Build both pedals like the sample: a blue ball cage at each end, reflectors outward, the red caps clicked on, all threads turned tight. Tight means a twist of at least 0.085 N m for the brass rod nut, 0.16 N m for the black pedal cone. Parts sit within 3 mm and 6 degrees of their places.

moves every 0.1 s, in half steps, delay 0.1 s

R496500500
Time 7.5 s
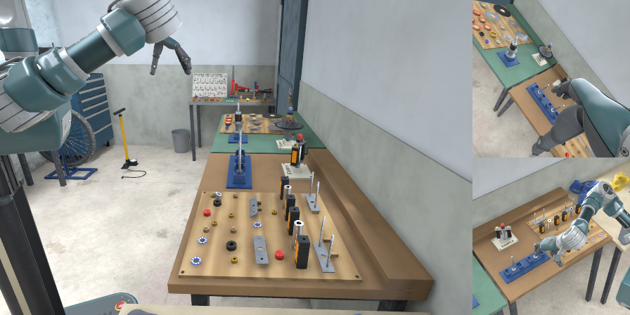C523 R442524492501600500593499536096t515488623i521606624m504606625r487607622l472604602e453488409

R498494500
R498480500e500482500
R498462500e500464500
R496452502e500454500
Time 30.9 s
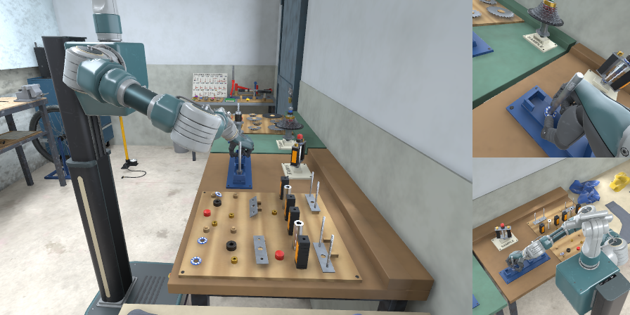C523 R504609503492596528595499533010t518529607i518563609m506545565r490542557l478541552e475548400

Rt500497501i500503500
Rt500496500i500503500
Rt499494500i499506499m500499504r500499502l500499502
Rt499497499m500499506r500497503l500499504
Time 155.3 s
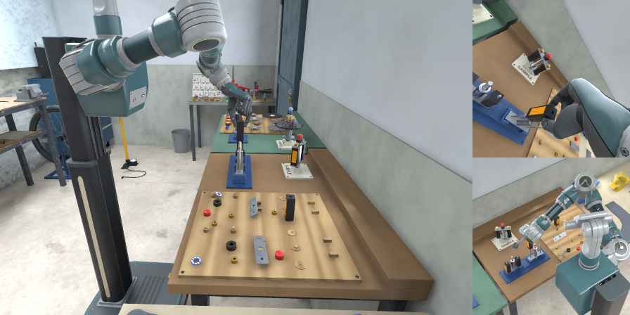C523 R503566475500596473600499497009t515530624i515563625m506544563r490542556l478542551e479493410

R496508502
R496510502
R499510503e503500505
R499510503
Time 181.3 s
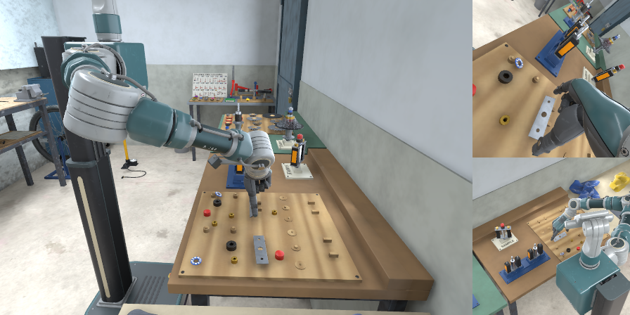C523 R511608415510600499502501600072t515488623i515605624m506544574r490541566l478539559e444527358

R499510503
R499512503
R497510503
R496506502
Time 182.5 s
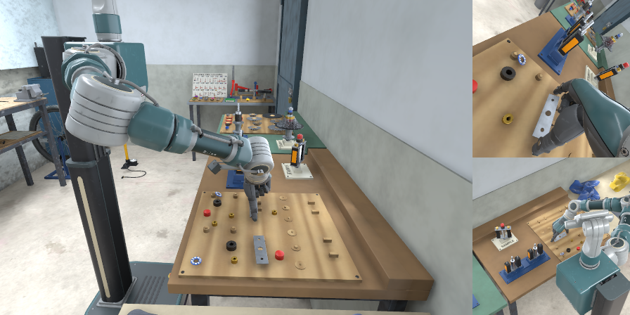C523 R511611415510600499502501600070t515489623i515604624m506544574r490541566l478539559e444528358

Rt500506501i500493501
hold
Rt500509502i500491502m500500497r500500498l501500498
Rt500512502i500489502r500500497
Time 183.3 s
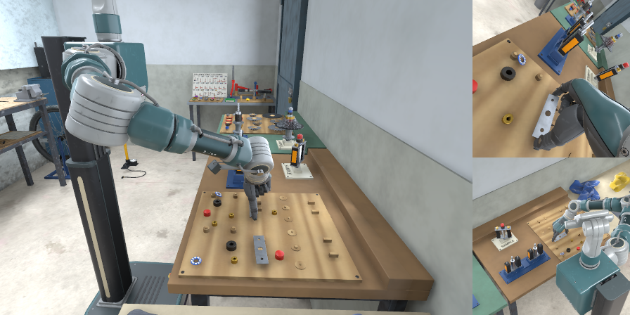C523 R511611415510599499502500600061t515495624i515597625m506544570r490541562l479540556e444528358

Rm500500497r500500497l500500498
R499486503
R499468503i500488501m500500497r500501497l500501498
R499442507
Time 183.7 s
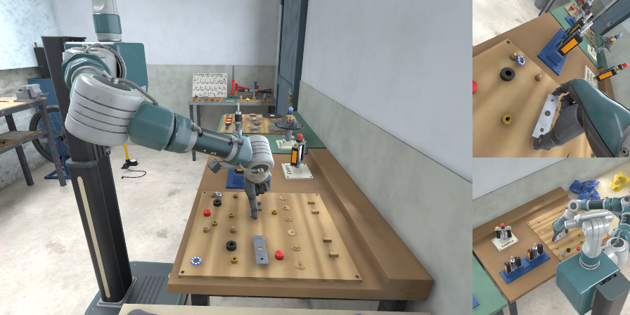C523 R511609415510600499502500600061t515495625i515597626m506544566r490541559l479540554e444528358

R497422512501500502500m500500497l500501498e495464494
R496408528501500506500m500501498r500501499
R496404544500500509500
R495412562500498513500
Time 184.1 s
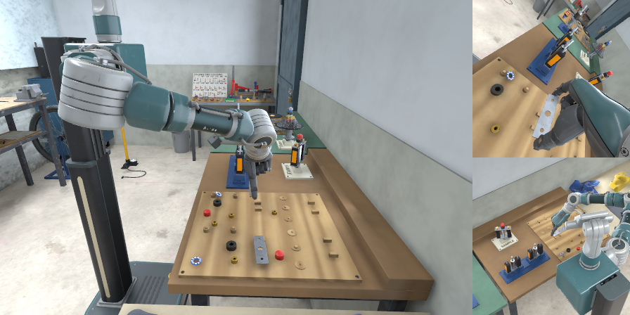C523 R511593419507600500502500600061t515495624i515597625m506545563r490542557l478541551e443522357

R495422575500498515500t501512502r499501499
R494438587499500518500e548472533
R493450594500500520500e558470544
R492462601501500522500
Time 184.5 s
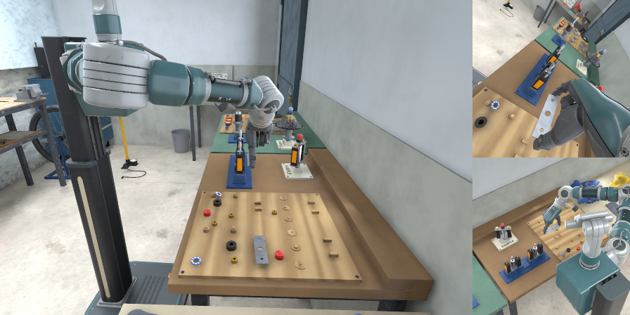C523 R510578434496600500501501600062t515494625i515597625m506545563r490543556l478541551e450516362

R491472604499500522500
R491478605499500522500
R492484607501500522500e563492570
R492490607501500522500
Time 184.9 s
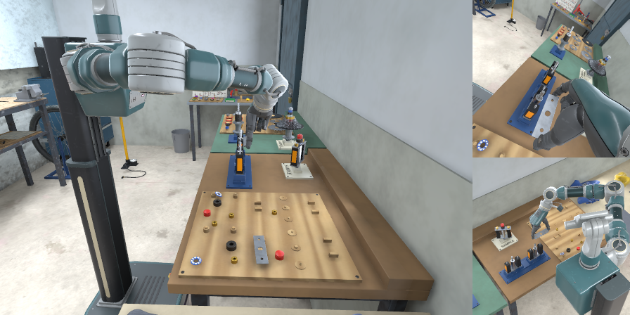C523 R508573456480598499501501600062t515494625i515597625m506545563r490543556l478541551e463512373

R490494608501500522500
R490500608501500522500
R490502608501500522500e548514586
R491504605501500522500e543514588
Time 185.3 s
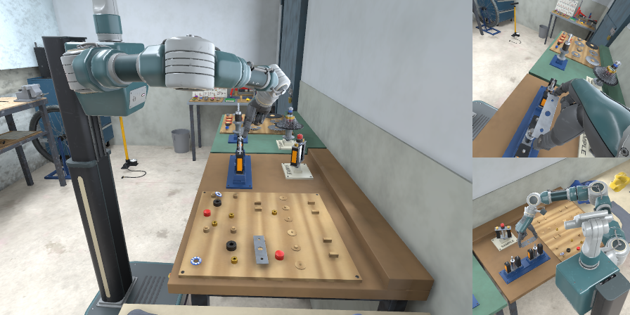C523 R506572478465594500501501600062t515494625i515597625m506545563r490543556l478541551e475513389

R492508603501500522500e537522589
R492512592500500520500
R493514576500500515500e523540569
R495518551500500509500
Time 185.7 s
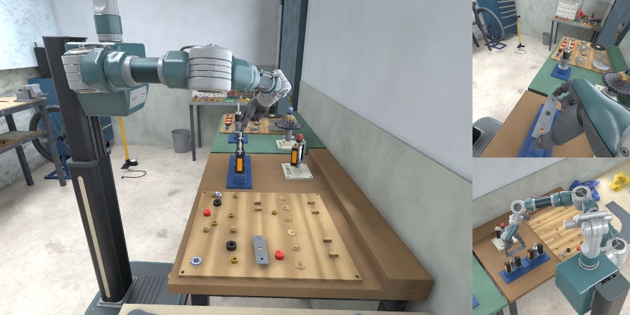C523 R505574498451587499500501600062t515494625i515597625m506545563r490543556l478541551e483517408

R496522528500502504500e505542526
R497514512e500532509
R497508503e498516501
hold
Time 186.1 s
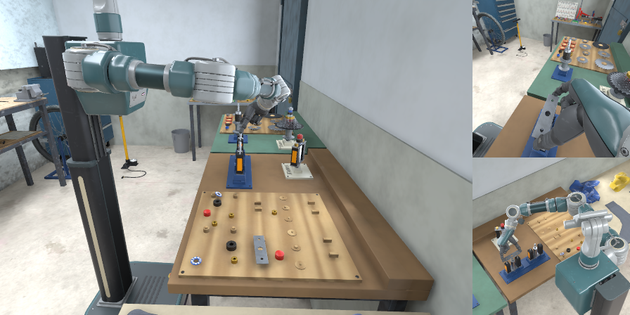C523 R504577503448586500501501600062t515494625i515597625m506545563r490543556l478541551e484524414

hold
hold
R499500503500498500500
R499502503498496501500
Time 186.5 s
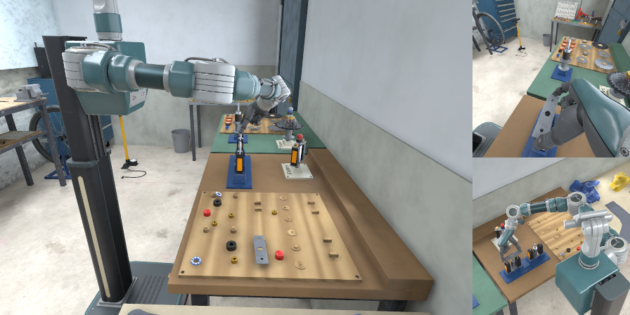C523 R504578503448586500501501600062t515494625i515597625m506545563r490543556l478541551e484524414

R499504503
R499506503
R498506501498500501500
R496506502
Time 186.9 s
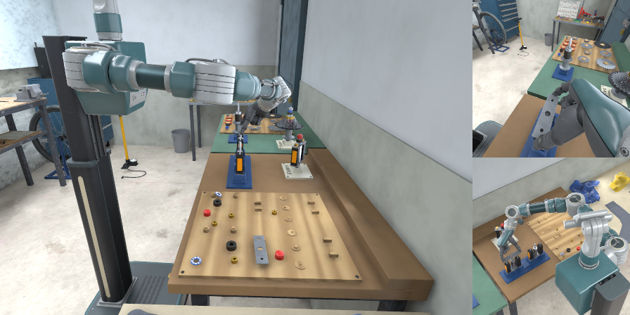C523 R505579503448585498500502600062t515494625i515597625m506545563r490543556l478541551e484525415

R497506503
R499506503
R498506501
R498508501
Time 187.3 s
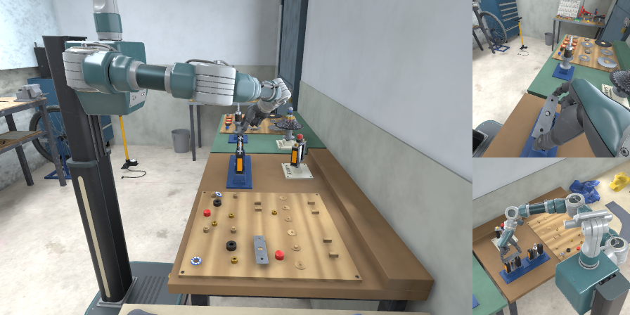C523 R505580503448585498500502600062t516494625i515597625m506545563r490543556l478541551e484526416

R498512501
R499512503
R499508503
hold
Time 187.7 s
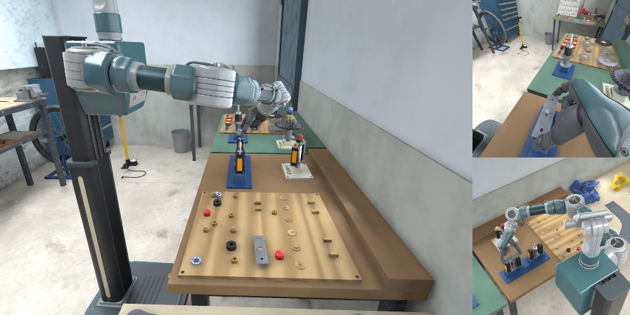C523 R505582503448585498500502600062t516494625i515597625m506545563r490543556l478541551e484527416

Rt499512502
hold
hold
R498500501
R496502502502498499500
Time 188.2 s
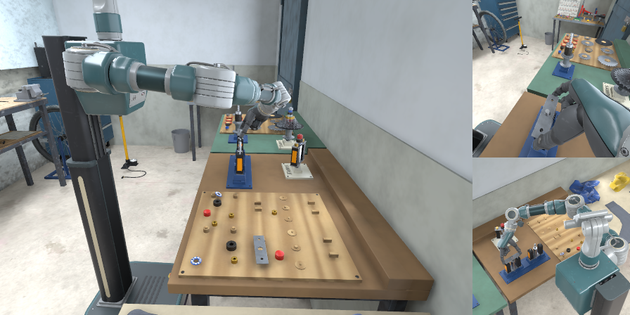C523 R505582503448585498500502600062t516494625i515597625m506545563r490543556l478541551e484527416

R496506502
R497506503
R499506503
R499504503
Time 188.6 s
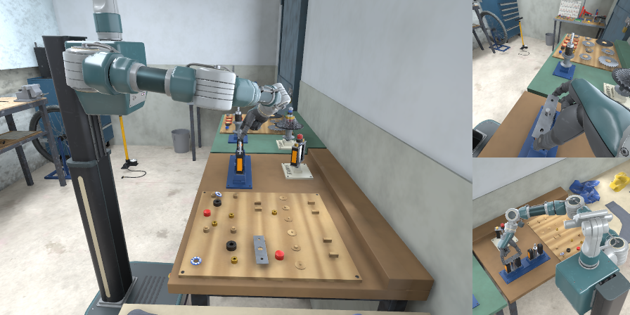C523 R504584503448585498499501600062t515494625i515597625m506545563r490543556l478541551e484528416

R498504501
R496506502
R496508502
R499510503
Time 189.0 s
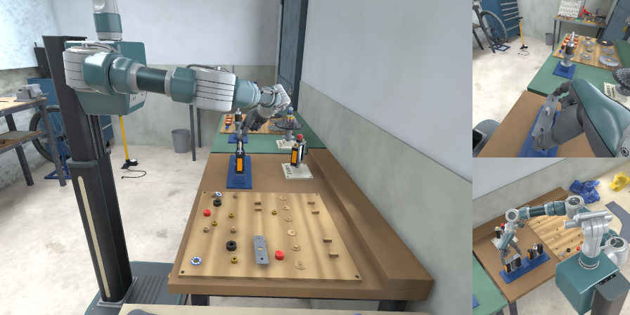C523 R504585503448585498499501600062t515494625i515597625m506545563r490543556l478541551e484529416

R499512503
R497514503
R496514502
R496512502
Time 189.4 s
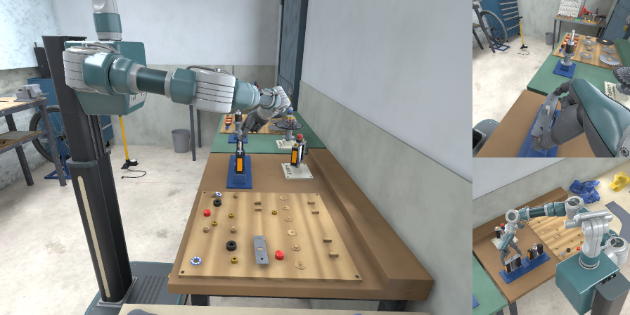C523 R505586503448585498499501600062t516494625i516596625m506545563r490543556l478541551e484530417

hold
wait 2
Rt497513502i500489502
R497504503501500497500
R499500503501500493500
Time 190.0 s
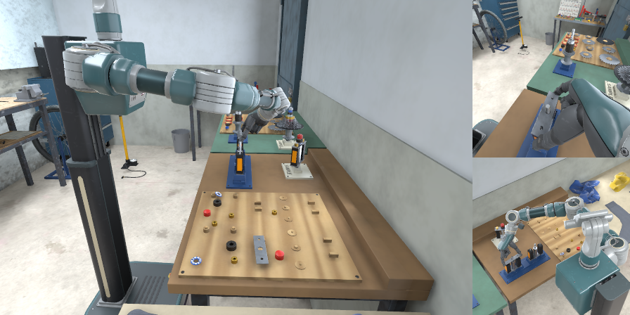C523 R505587503448585498499501600062t516494625i516597625m506545563r490543556l478541551e484531417

R499496503500500487500e502482490
R497494503503500477500
R496494502503500468500
R496492502504500465500
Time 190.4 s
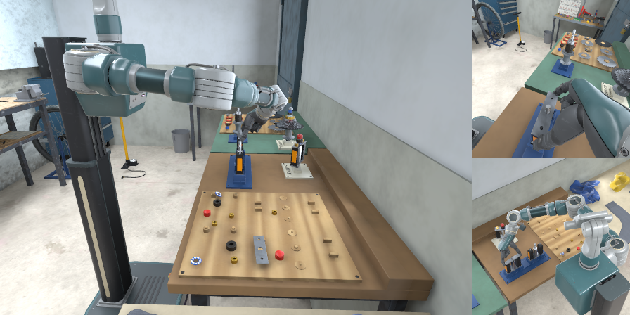C523 R505587503456590499499500600062t515494624i516597625m506545563r490543556l478541551e484528414

R495492503506502464500
R495494503505502467500t500512501
R495494503503500474500
R497496503502500481500
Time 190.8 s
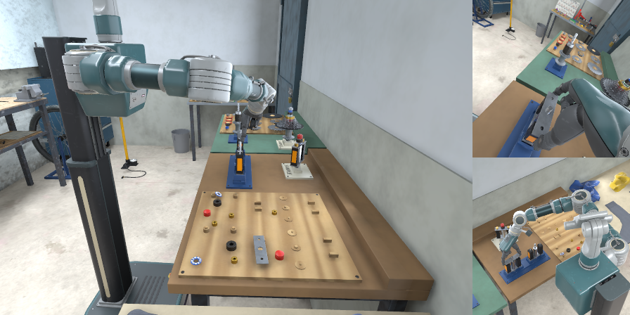C523 R505586503479598502499498600062t515494624i516597625m506545563r490543556l478541551e483522407

R497498503501500488500e497488495
hold
hold
hold
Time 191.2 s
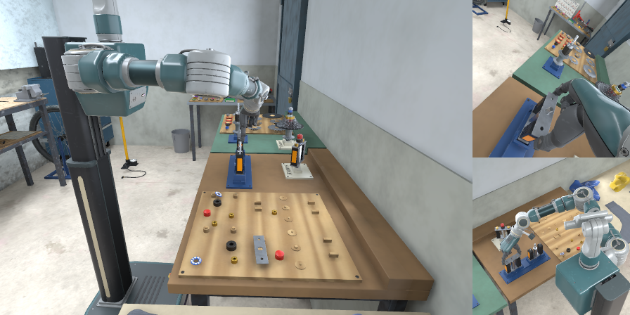C523 R505585503489599503498497600061t515495624i516597626m506545563r490543556l478541551e482519405

hold
R498498501503502501500
R498500501504504505500
R498500501505504506500t501512502i499489501
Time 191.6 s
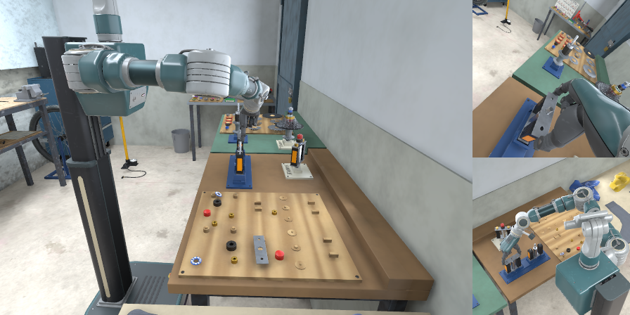C523 R505585503488599504499496600061t515495624i516597626m506545563r490543556l478541551e482519405

R499502503
hold
R497504503
hold
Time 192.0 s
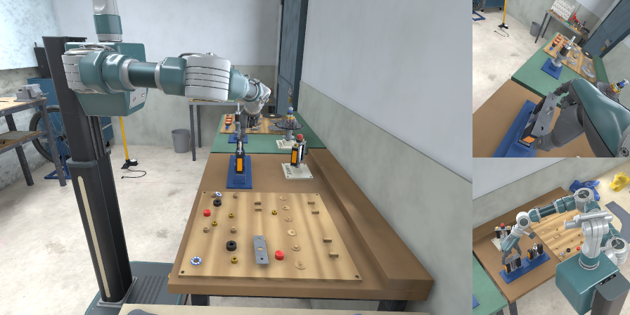C523 R505586503486599507501493600061t516494624i515596625m506545563r490543556l478541551e482521404

R496504502500502500500
R496506502
R499508503
R499508503
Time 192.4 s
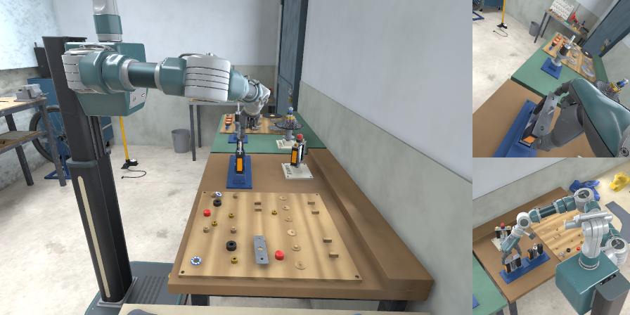C523 R505586503486599507502493600062t516494624i514596625m506545563r490543556l478541551e482521404

R499508503
R499510503t498513502i501490502
R499510503
R496498502
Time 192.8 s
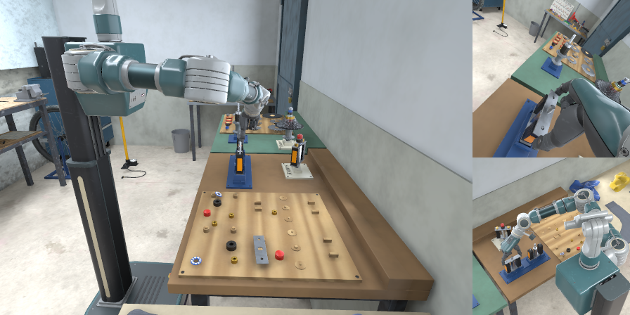C523 R505588503486599507502493600062t516494624i515596625m506545563r490543556l478541551e482522404

R497490503
hold
hold
hold
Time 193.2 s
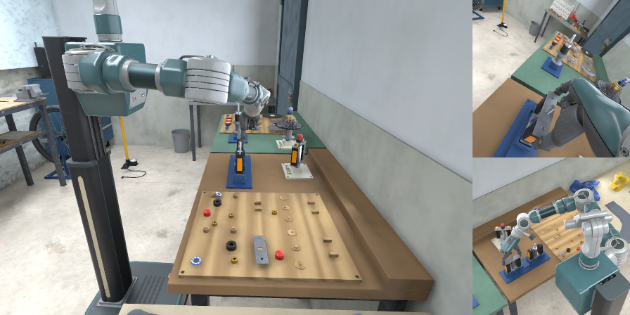C523 R505587503486599507502493600062t514494624i515597625m506545563r490543556l478541551e482522404

hold
R496500502
R496504502
R496508502t502513502
R499508503
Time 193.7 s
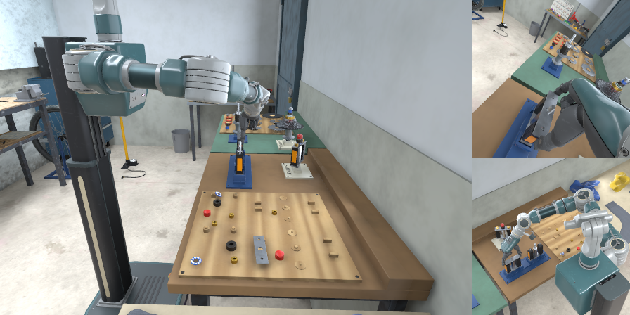C523 R505588503486599507502493600062t514494624i515597625m506545563r490543556l478541551e482522404

R499508503
R499506503
R496506502
hold
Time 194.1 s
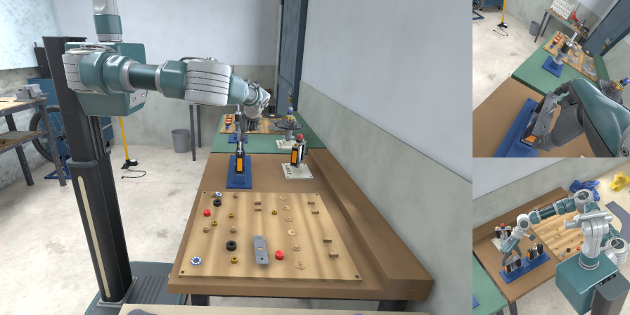C523 R505589503486599507502493600062t516494624i515597626m506545563r490543556l478541551e482523404

hold
R499500503
hold
Rt500507501i500494501
Rt500501500i500499500
R497502503500502500500t500499500i500501500
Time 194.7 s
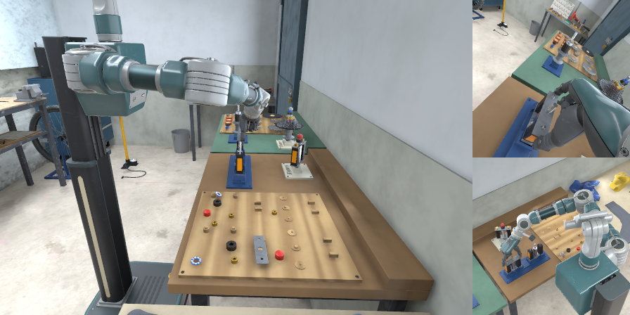C523 R505589503486599507502494600062t516494624i515597625m506545563r490543556l478541551e482524404

Rt500499500i500501500
Rt500499500i500502500
Rt500498500i500502500
Rt500495499i500506499m500499504r500498502l500499502
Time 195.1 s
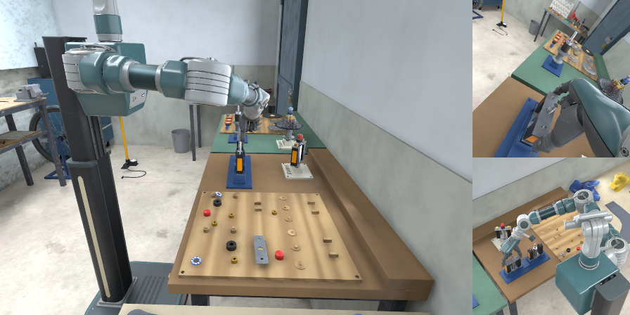C523 R505590503486599507502494600067t516491623i515600625m506545563r490543556l478541551e482523404

Rm500498507r501497504l501498505
Rm500498507r500499506l500499504
Rt499500500m500500506r500500504
Rt500501500m500501504r500500502l500500502
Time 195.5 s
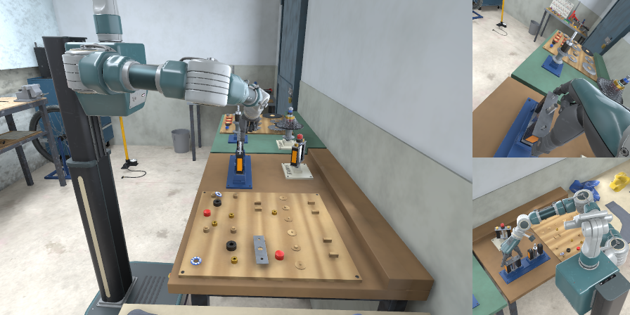C523 R505590503486599507502494600072t515487623i515604624m506543570r490540561l478540555e482524404

Rm500501503r500500502
Rr500500502l501500502
Rm500500501r500500502
Rr500500502l500500502
Rr500500502
Rl500500501
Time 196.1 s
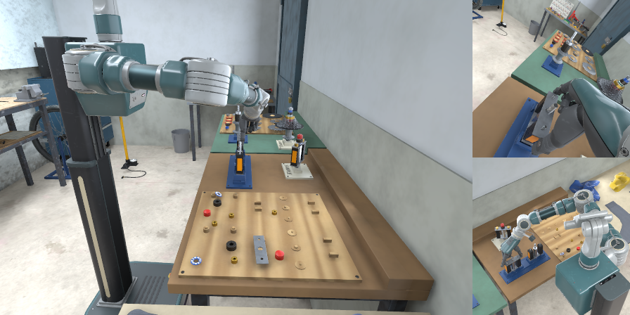C523 R505590503486599507503494600071t516488623i515604624m506544574r490540565l478540559e482524404

hold
Rl501499501
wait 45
R498496501
R498480501
R498460501
R496440502
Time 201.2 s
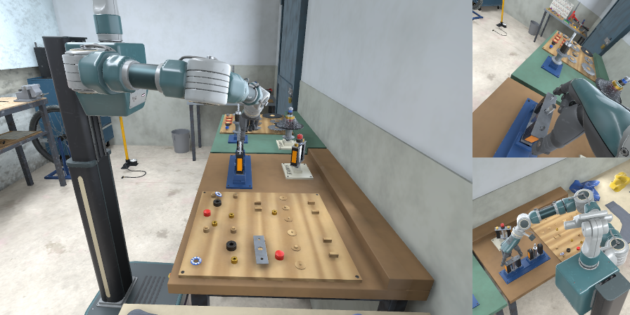C523 R505587503486599507503493600071t516488623i515604624m506544574r490540566l479539560e482523404

R496432502e498460496
R499438503e499462498
R499456503
R499478503
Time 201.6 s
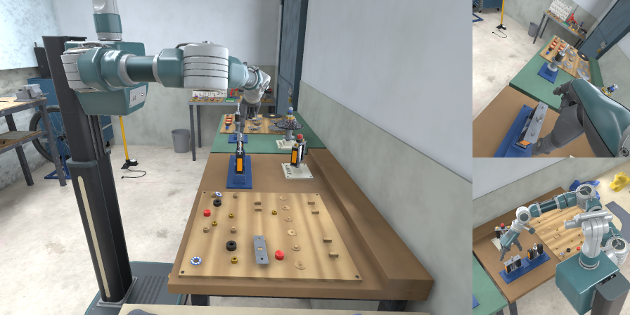C523 R505574503486599507503494600071t516488623i515604624m506544574r490540566l479539560e481515403

hold
hold
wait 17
R500488491499500498500t500511502i500495501
R504478476500500496500t500516501i500490501
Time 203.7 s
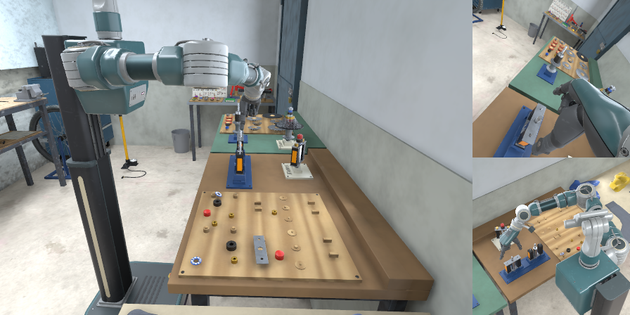C523 R505573503486599507503494600070t516488623i515603624m506544574r490540566l479539560e481514403

R510480449498500492500t500516497i500489501
R513490428497500488500t500512490i500492498
R518498410498500486500t500512484i499492491e467496434
R521506402497500484500t500510486i500490484e460500428
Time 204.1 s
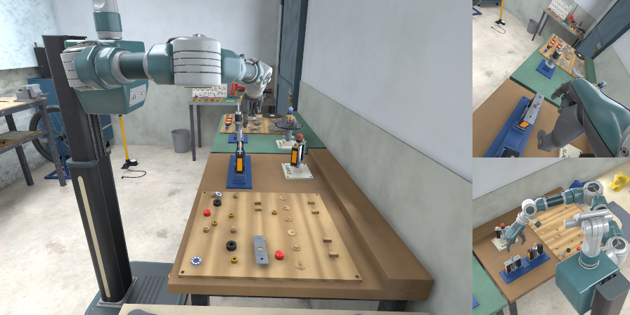C523 R508570491492600506502494600043t516509618i515589625m506544574r490540566l479539560e478512395

R522514400497500484500t501511492i501490485e457504430
R522520400497500484500t501510497i502490491e454510433
R522524400498500486500t501510499i501490497
R520526400496500486500i501494499
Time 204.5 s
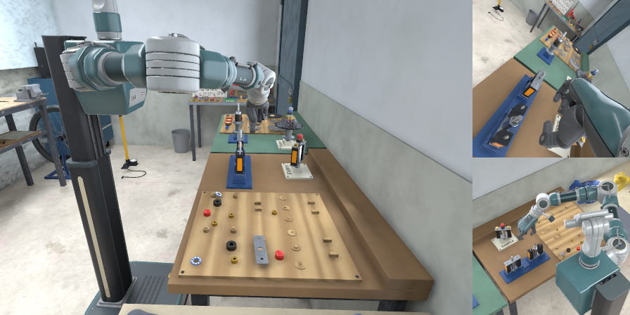C523 R513573470504600504502495600022t517523607i516575608m506544574r490540566l479539560e469513380

R521530402495502485500i500494500
R522532404497502484500t500498500i500499499e451520450
R520534405497500484500t500496500i501496499m500500499r500500499l500501499e455518459
R520536405495500485500t500497500i501497500m500500501r500499500e454518462
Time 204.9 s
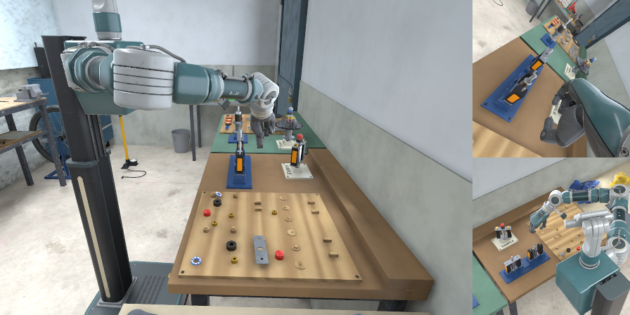C523 R518579449514599503502497600015t517526606i517569607m506544574r490540566l479539560e458517368

R520540405496500486500t500501500i500500501m500500501r500500501e459522468
R521542407498500486500t500503499i500499499m500500499r500500499e458526471
R520546409498502486500t500502500i500499500m501500500r500501500e462526476
R519552412498502486500m500500501e467524480
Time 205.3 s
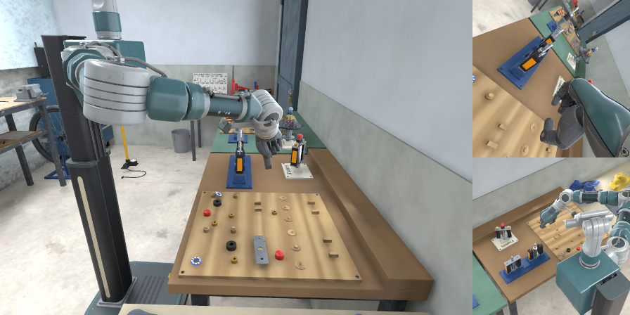C523 R523588428525597501502499600014t517526606i518567607m506544574r490540565l479540559e449522361

R518560419496500486500t500502499i500497499m500500499r500500499l500500499
R514566430497500488500t500501500i500499500m499500500r500499500l500499501
R510568451498500492500i500501500r500500501
R505562469497500495500t500500501m500500501r500500501
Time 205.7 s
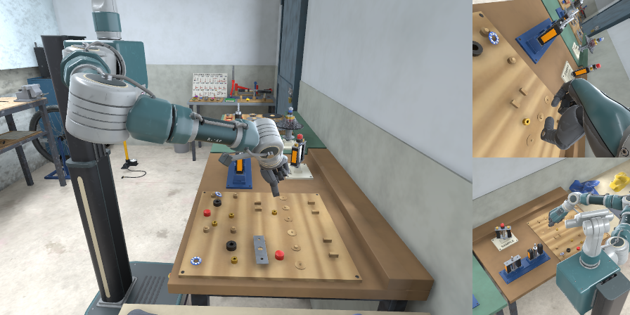C523 R527601412533595499502500600011t517528606i518565607m506543574r490540565l478539559e443527358

R501548488498500496500
R499534498
R499516503
R498504501
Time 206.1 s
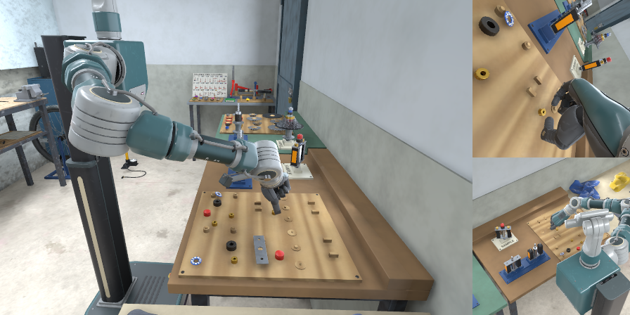C523 R527610409534594499502501600012t517528606i518566607m506543574r490540566l478539560e443533359

hold
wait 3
R497502503
R497506503
R497510503
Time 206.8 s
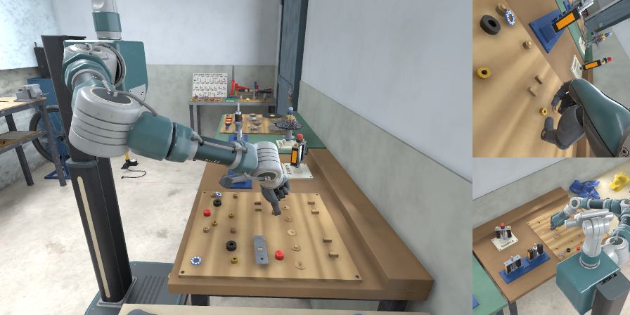C523 R527610409534594499502501600012t517528606i518566607m506543574r490540566l478539560e443533359

R499510503
R499510503
R499510503
R497508503
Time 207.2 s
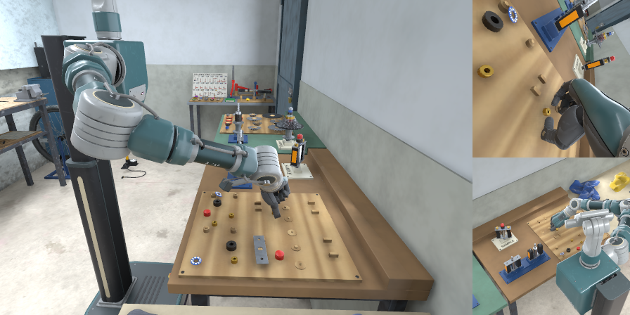C523 R527613409534594499502501600012t517528606i518566607m506543574r490540566l478539560e444535359

R496506502
R498504501
R498504501
hold
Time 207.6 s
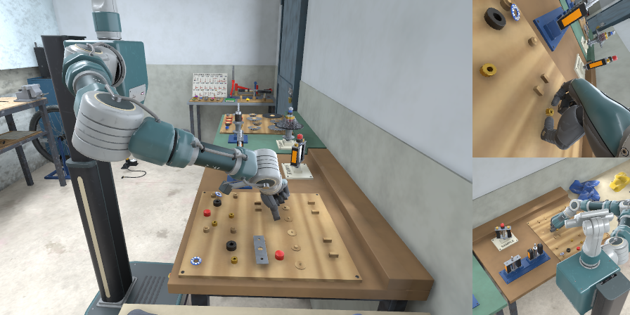C523 R527615409534594499502501600012t517528606i518566607m506543574r490540566l478539560e444536360

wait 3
Rt500503500i500498500
Rt500505500i500495500
hold
Ri500495500
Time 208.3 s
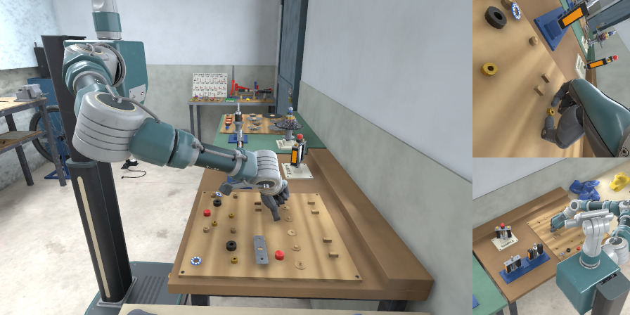C523 R527615409534594499502501600008t517531607i518564607m506543574r490540566l478539560e444536360

Ri500495500
Rt500501500i500495500
Rt500499500i500499500
Rt501501498i501498498m500500499r500500499l501501499
